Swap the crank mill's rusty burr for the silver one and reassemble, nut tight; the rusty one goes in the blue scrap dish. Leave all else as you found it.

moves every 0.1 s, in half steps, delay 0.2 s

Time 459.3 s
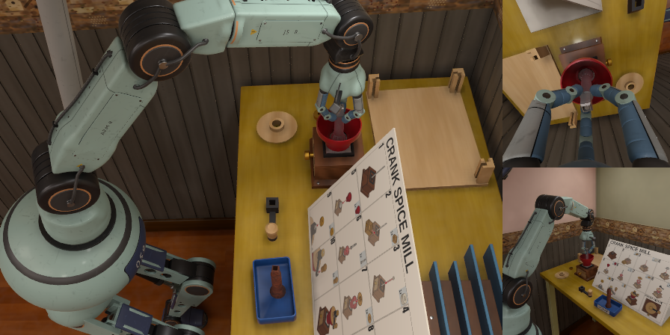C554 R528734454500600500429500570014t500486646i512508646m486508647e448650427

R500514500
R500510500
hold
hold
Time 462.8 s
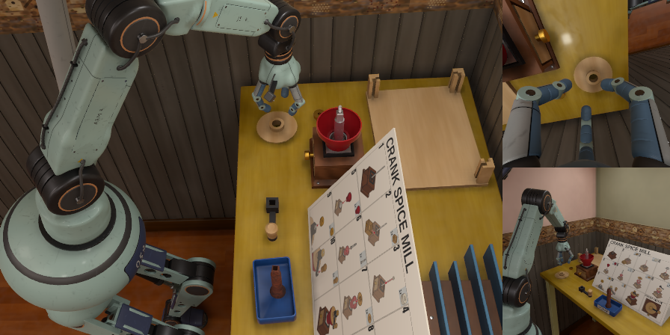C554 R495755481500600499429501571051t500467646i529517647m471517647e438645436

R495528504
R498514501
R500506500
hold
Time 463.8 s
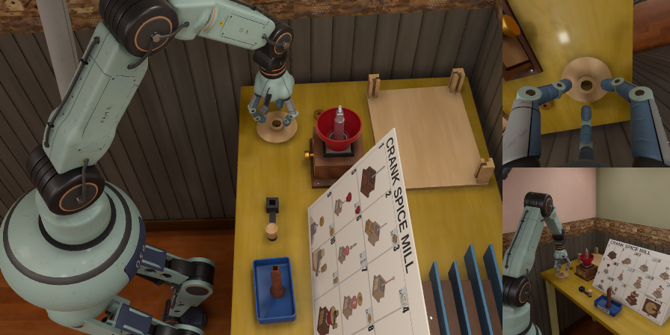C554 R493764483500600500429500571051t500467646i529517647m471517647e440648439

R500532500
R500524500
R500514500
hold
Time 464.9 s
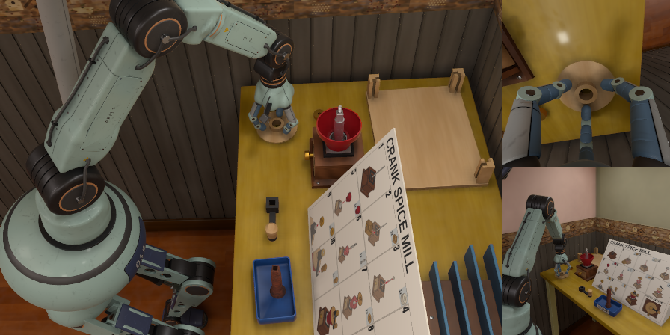C554 R492771483500600500429500571051t500467646i529517647m471517647e443651441

Rt500505500i496497500m505497500
Rt500505500i496498500m505497500
Rt500505500i496498500m505497500
Rt500500501i496498500m501499499
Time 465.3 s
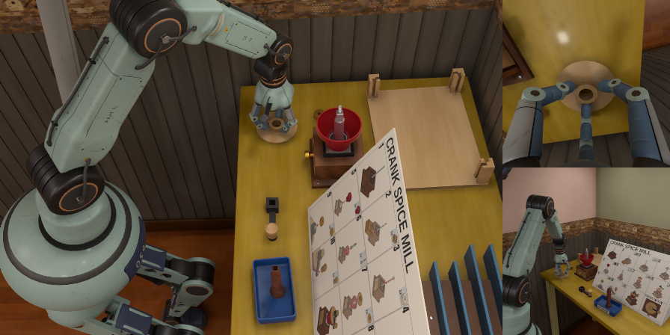C554 R492771483500600500429500571037t500474646i524514647m477513647e443651441

Rt500499500i496498500
R500502500t500502499i499500500m502498499
Rt500508497i495497497m509495497
Rt500511496i490494495m514492495
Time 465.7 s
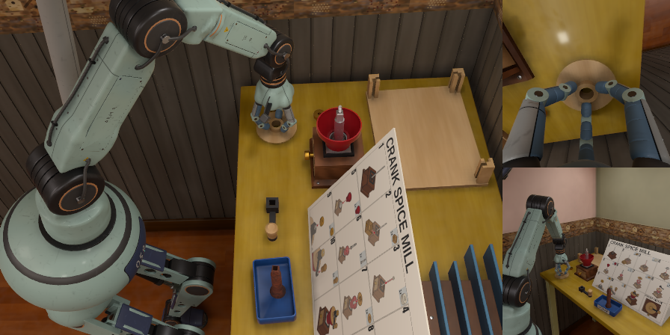C554 R492771483500600500429500571033t500475647i521512647m478513647e443651441

Rt500511496i489493495m514492494
R500494500
R500484500
R500464500
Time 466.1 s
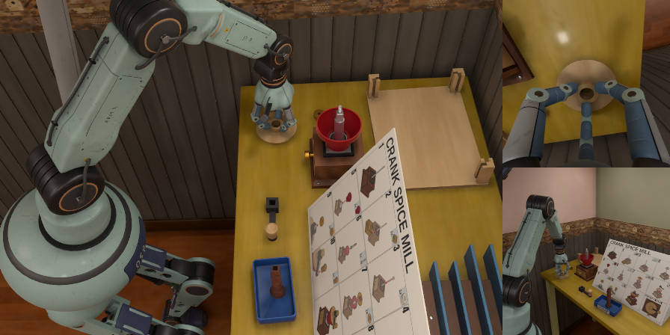C554 R492772483500600500429500571030t500477646i521511646m480512647e443651441

R502442499
R506420495
R513408490
R521400484i488494495m512491494
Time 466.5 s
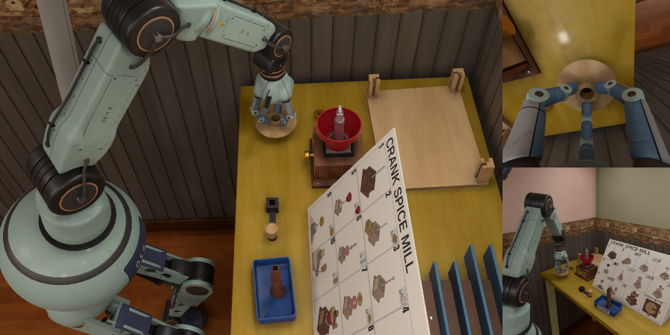C554 R493762483500600500429500571030t500477646i520511646m480512647e438646437

R527402479t500511496i486493494m514490493
R534406472t500513495i484493493m516489492
R542412466i484492492
R551416461m517489491
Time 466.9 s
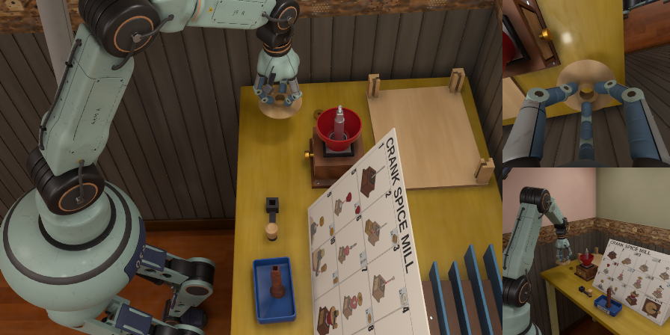C554 R498740479500600500429500571030t500477646i520511646m480512647e433641431

R556422458
R562432453
R567442446500500500500t500510496i488494495m514491494
R569458445t500506498i494497498m508495497
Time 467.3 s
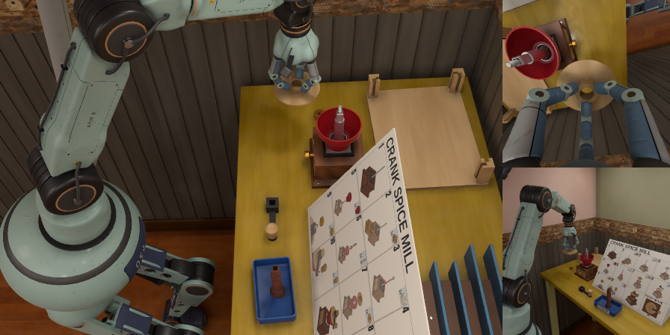C554 R507723471500600500429500571029t500478646i519511646m480512647e434641429

R567476446
R559498455
R541522468
R524530482
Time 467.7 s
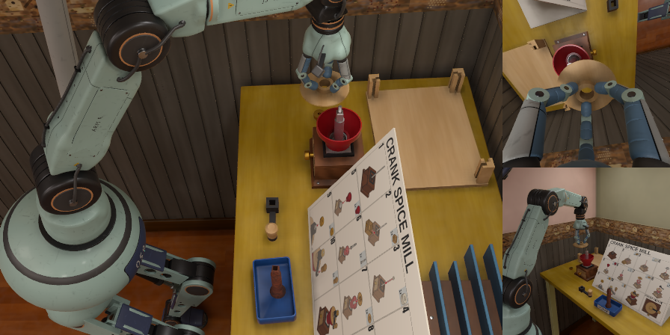C554 R522714459500600500429500571030t500477647i520512646m480512647e441645427

R510522493
R502514499
R500506500
hold
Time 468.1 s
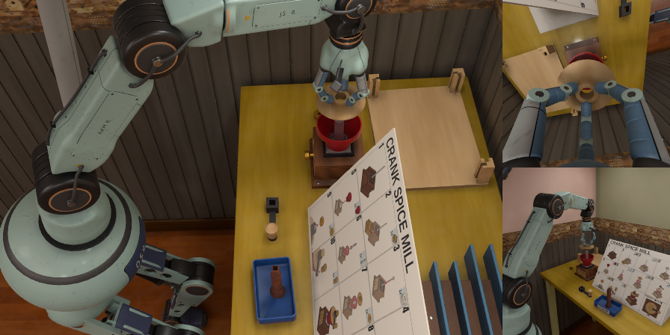C554 R528719454500600500429500571030t500477647i520512646m480512647e446649427

hold
hold
hold
R501510502
R502522503
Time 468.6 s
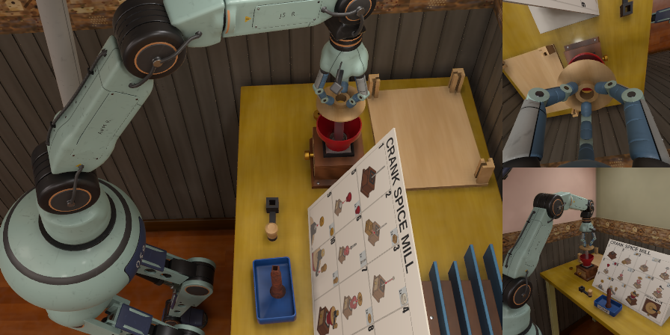C554 R528719454500600500429500571030t500477647i520512646m480512647e446649427

R502534503
R500540500
R500536500
R500530500t500505498m508495497
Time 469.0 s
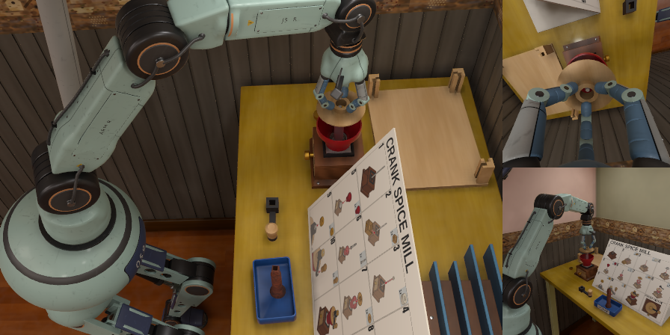C554 R528726454500600500429500571030t500477647i520512646m480512647e447649427

R500522500
R500514500
R500510500
R500510500
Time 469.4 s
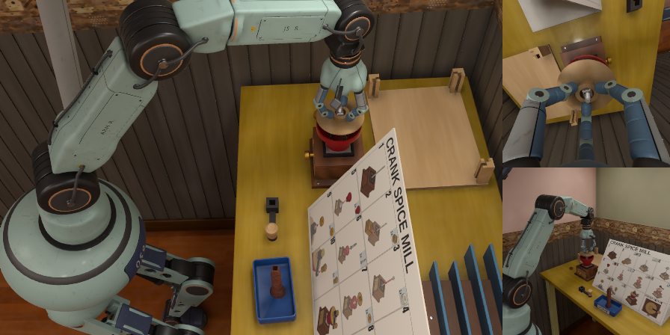C554 R528731454500600500429500571031t500477647i520512646m480512647e448650427

hold
hold
hold
R500508500
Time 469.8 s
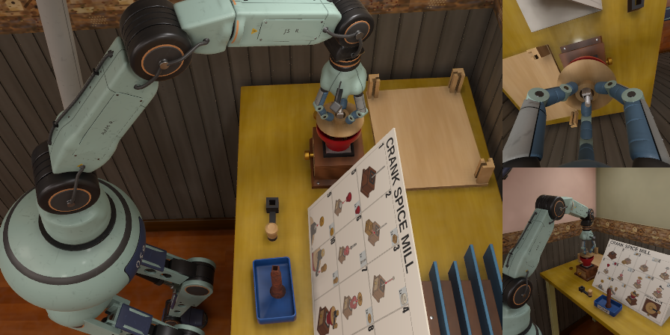C554 R528733454500600500429500571030t500477647i520512646m480512647e448650427

R500514500
R501516502
R500516500
R500514500
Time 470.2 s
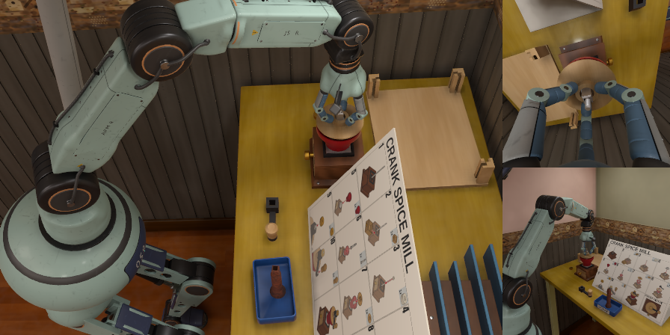C554 R528735454500600500429500571030t500477647i520512646m480512647e448651427

R500512500
hold
Rt500507497i492496496m509494496
Rt500508497i491495496m511494495
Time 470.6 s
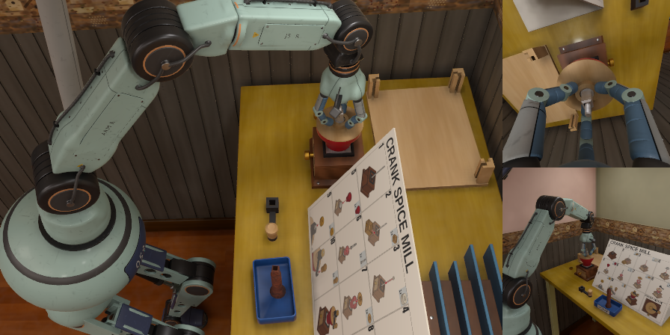C554 R528737454500600500429500571031t500477647i520512646m480512647e449651427

Rt500509497i490494496m512493495
Rt500507498i492496497m509495496
Rt500502499i497499499m503498499
Rt500499500i501501500m499500500
Rt500497500i503502500m497501500
Rt500495500i504502500m496502500
Rt500492500i507504500m493504500
Rt500494500i505503501
Rm497502500
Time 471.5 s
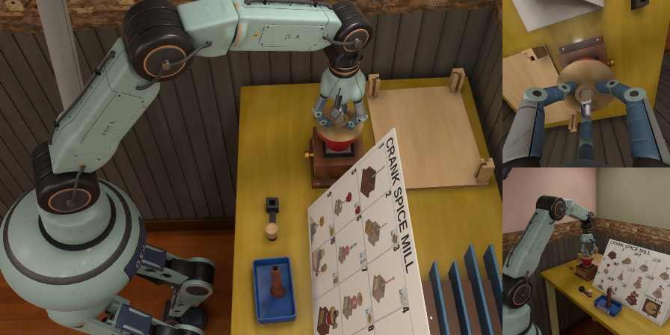C554 R528737454500600500429500571037t500474647i523513646m477513647e449651427

R500498500
R501490502
R501476502
R500456500
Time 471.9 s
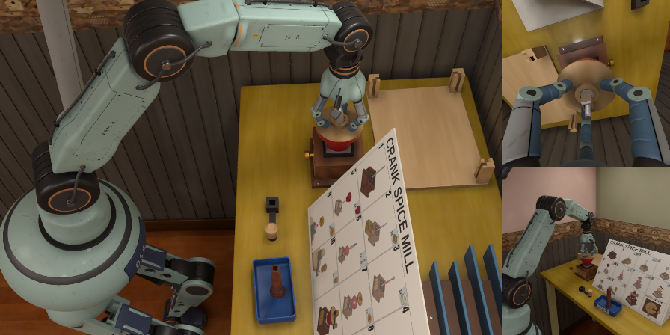C554 R528737454500600500429500571048t500468647i528516647m472516647e449651427

R499438498
R496432498500502500500
R492438496500506500500
R479460483500510500500
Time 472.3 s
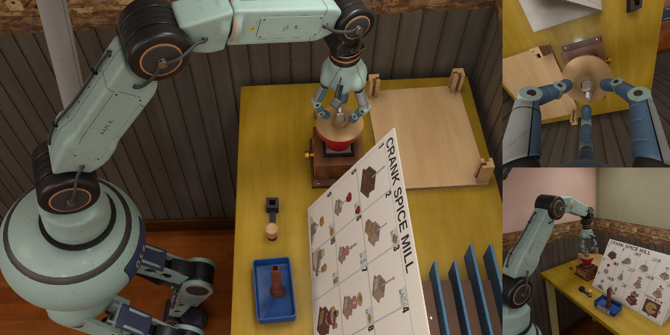C554 R528726454500600500429500571048t500468647i528516647m472516647e446649427

R463484471501514502500
R446510458501522502500
R437530450498528501500
R432546447498534501500
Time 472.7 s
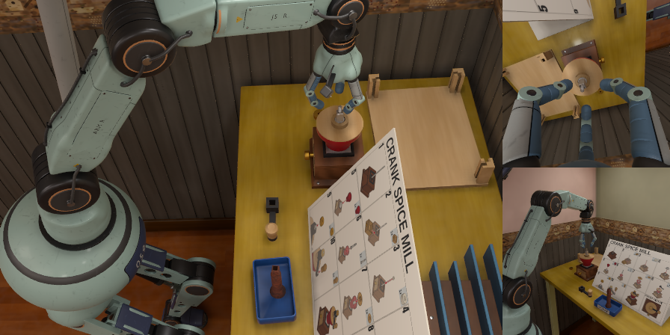C554 R522719450500600500436500577048t500468647i528516647m472516647e438643423

R432556447500538500500
R434562450500540500500
R436566453498540501500
R442570456498538501500
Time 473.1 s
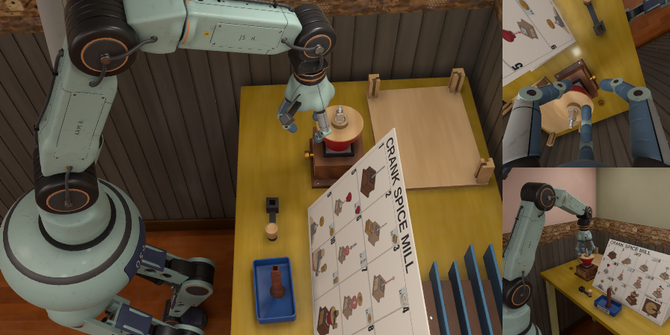C554 R507730438501600500459500591048t500468647i528516647m472516647e427636417

R446574458498536501500
R455572464500532500500
R464568472500526500500
R475556481498520501500
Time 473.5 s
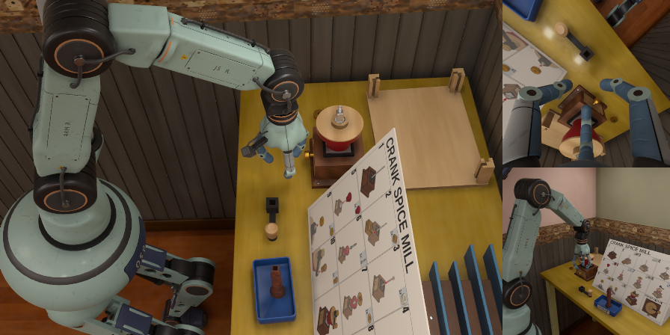C554 R494746429500600500487500599048t500468647i528516647m472516647e423635415

R483546488498514501500
R492532493500508500500
R496520498500504500500
R500510500500502500500
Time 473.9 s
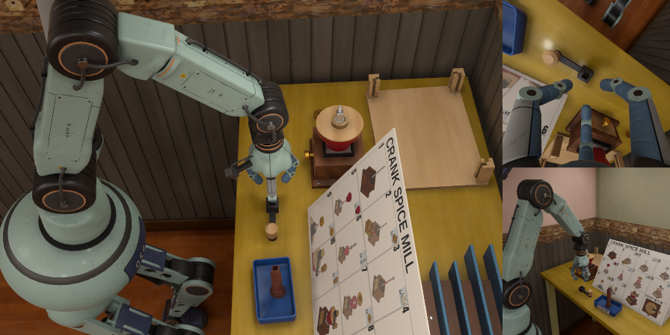C554 R489758425500600500501500600048t500468647i528516647m472516647e427636415

hold
hold
hold
hold
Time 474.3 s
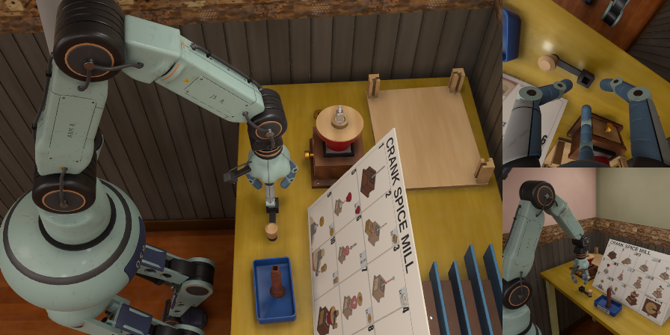C554 R489760425500600500502500600048t500468647i528516647m472516647e428636415

R499508498
R498518497
R498532497
R499542498
R499540498
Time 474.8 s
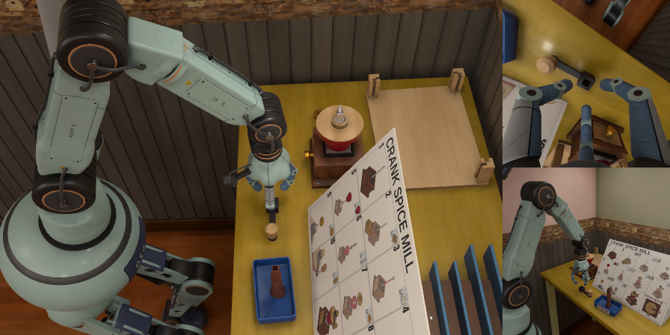C554 R488764424500600500502500600048t500468647i528516647m472516647e430638415

R499532498
R500522500
R500512500
R500506500
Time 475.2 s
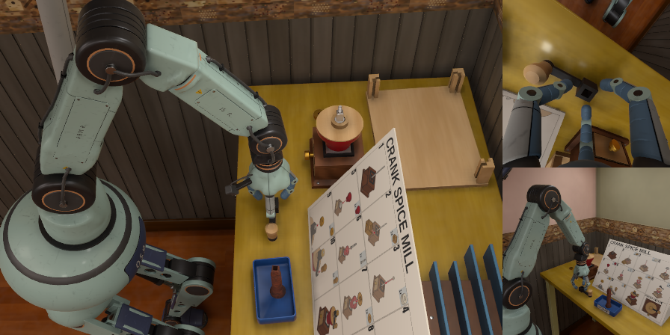C554 R488771424500600500502500600048t500468647i528516647m472516647e434640415

hold
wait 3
Rt500505500i495497500m505497500
hold
Rt500505500i495497500m505497500
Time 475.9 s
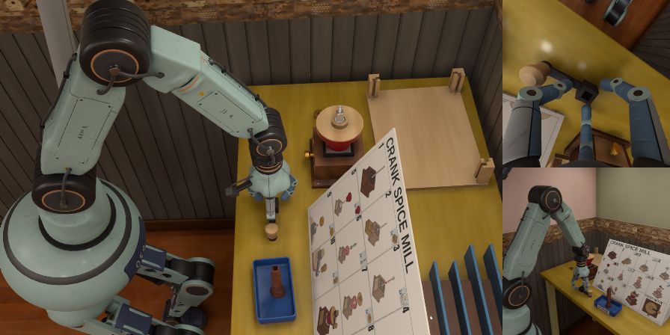C554 R488772424500600500502500600048t500468647i528516647m472516647e436641415

Rt500505500i495497500m505497500
Rt500505500i495497500m505497500
Rt500505500i495497500m505497500
Rt500505500i499500499m501499499
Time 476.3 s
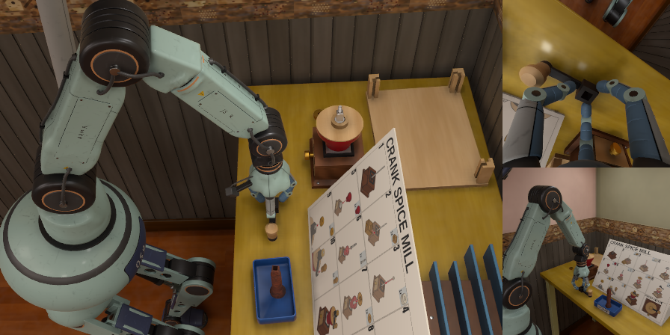C554 R488772424500600500502500600034t500475647i522512647m479513647e436641415

Rt500505500
Rt500501500i497499499m503499499
Rt500507496i486492494m514492494
Rt500514493i477486488m524487488
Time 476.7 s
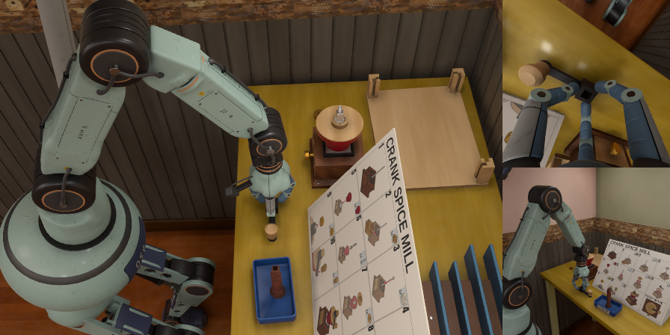C554 R488772424500600500502500600029t500480647i521512647m479512647e436641415

Rt500520489i471484482m529484482
R500494500i472486483m528486483
R500484500
R502466503
